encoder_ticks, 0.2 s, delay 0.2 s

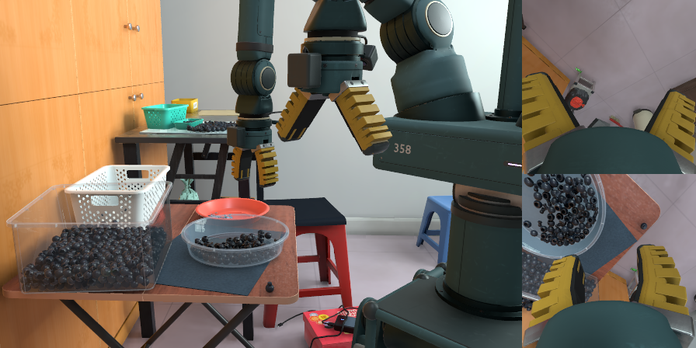R joints 11 34 -26 134 -39 5 7, 343 -350 731, 0 0 -100, 0 100 0, 55. L joints -28 45 -8 101 -19 43 37, 526 -8 858, 0 0 -100, 0 100 0, 87. Torso joints 20. Camera 958 353 953, -65 -72 -22, -74 67 0
2178,2438,1757,3574,1608,2101,2124,55,1730,2565,1959,3198,1829,2538,2472,87,20

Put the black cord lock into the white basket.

2067,2637,1723,3530,1681,1981,2199,36,1730,2565,1959,3199,1829,2538,2472,87,20
